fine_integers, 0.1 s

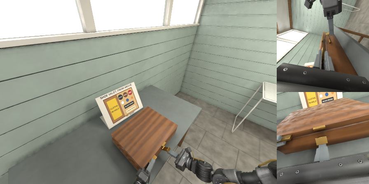R 476 -208 76, 64 64 -42, 71 -71 0, 0. L 406 -88 105, 82 -57 0, -1 -2 -100, 8. Base. Head 0 35. Camera 138 -1 814, 82 0 -58, 0 -100 0
47602,-20818,7555,-21660,-9020,-13871,0,40614,-8758,10501,-8790,16356,-16522,813,0,0,0,6,6182

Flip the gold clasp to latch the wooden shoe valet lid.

47974,-20412,8397,-21646,-9030,-13864,37,40721,-8674,10535,-8823,16299,-16586,648,1,0,-1,6,6191
